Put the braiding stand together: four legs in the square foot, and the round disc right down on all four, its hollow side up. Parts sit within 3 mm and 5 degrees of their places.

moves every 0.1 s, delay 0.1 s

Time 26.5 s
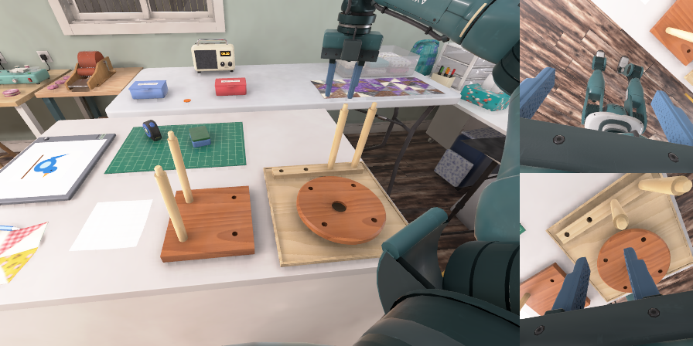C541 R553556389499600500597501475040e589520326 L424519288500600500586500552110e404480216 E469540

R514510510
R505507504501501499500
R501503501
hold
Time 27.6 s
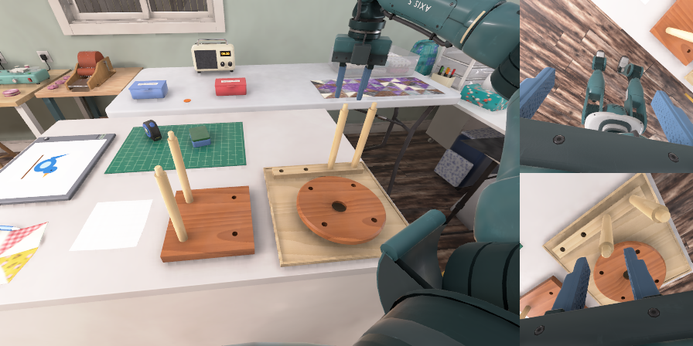C541 R556559391500600500596500472040e590521326 L424519288500600500586500552110e404480217 E469540

R499526500
R500538501
R500542501
R500536500e505507498
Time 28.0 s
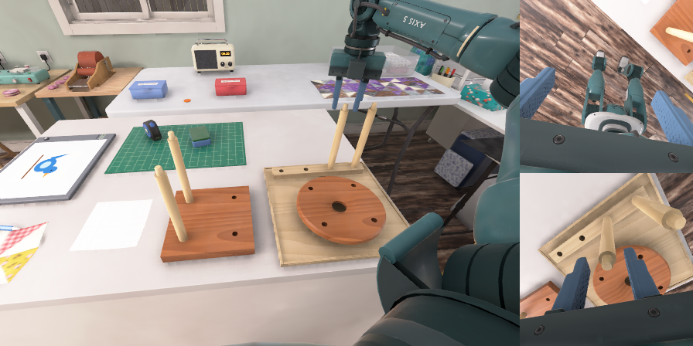C541 R556569391500600500596500472040e591525326 L424519288500600500586500552110e404480217 E469540

R500524499e503504499
R500510500
R500504500
hold
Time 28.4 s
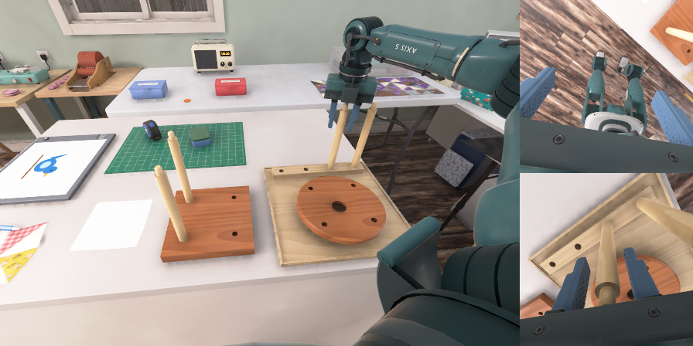C541 R556580391500600500596500472040e593528326 L424519288500600500585500552110e404480217 E469540

R500500500500500500460
hold
hold
hold
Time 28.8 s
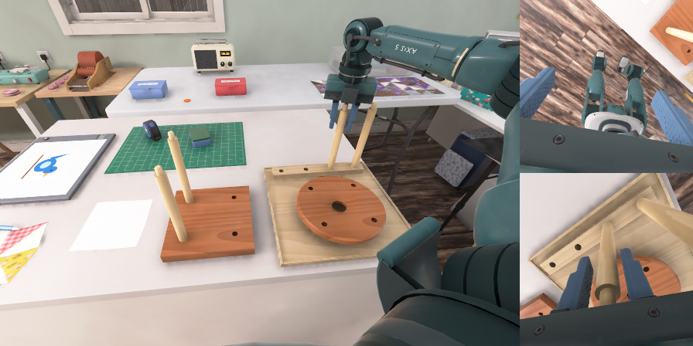C541 R556580391500600500596500472028e593528326 L424519288500600500586500552110e404480217 E469540

hold
hold
hold
hold
R500490500
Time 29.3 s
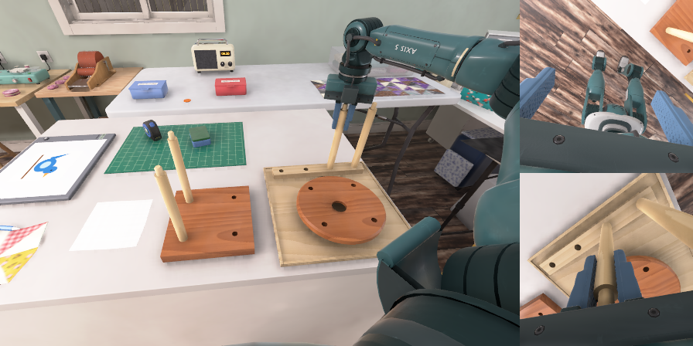C541 R556580391500600500596500472019e593528326 L424519288500600500586500552110e404480216 E469540

R499478500
R497468498500499500500
R492464496500497500500
R475474490500492500500
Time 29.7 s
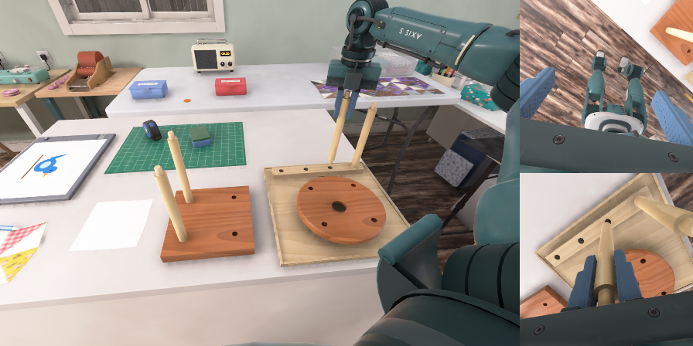C541 R555570391500600500596500473019e592525326 L424519288500600500586500552110e404480216 E469540

R458488483500487500500
R450497479499485500500e486490506
R448500478499485500500
R449500478500485500500
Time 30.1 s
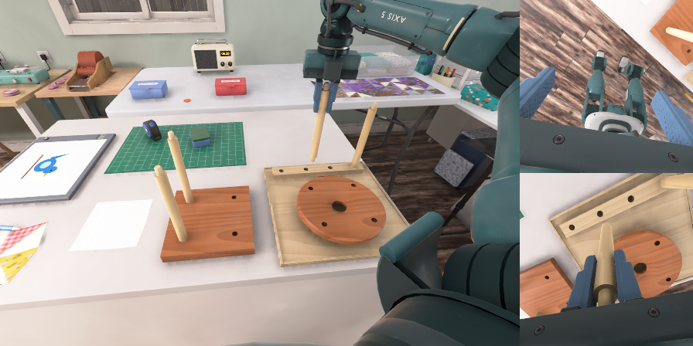C541 R537565383500600500600500492019e587521328 L424519288500600500586500552110e404480216 E469540

R449501479500484501500
R449500479500484501500
R449501479499485500500e472490509
R449505478499487500500e469490509
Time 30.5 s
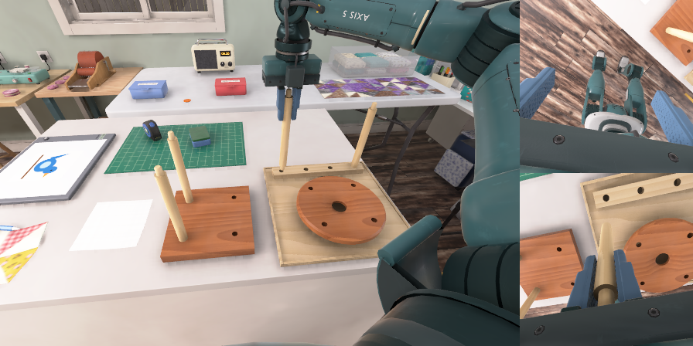C541 R515565374500600500599500516019e578518332 L424519288500600500586500552110e404480216 E469540

R450510479500490500500e469494508
R454514481500493501500e469499508
R460516483500495501500e471501507
R470515486
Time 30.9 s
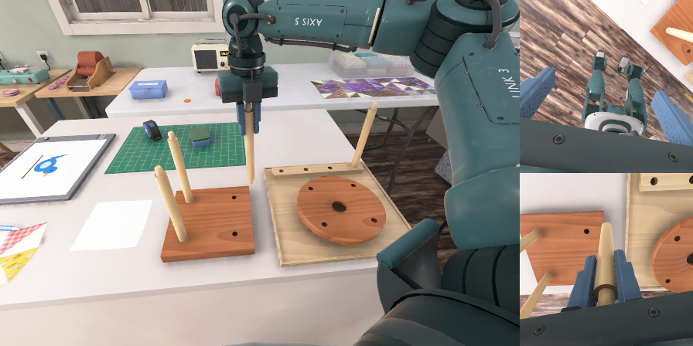C541 R494570366500600500596500529019e564515335 L424519288500600500585500552110e404480217 E469540

R480511491
R491505496
hold
hold
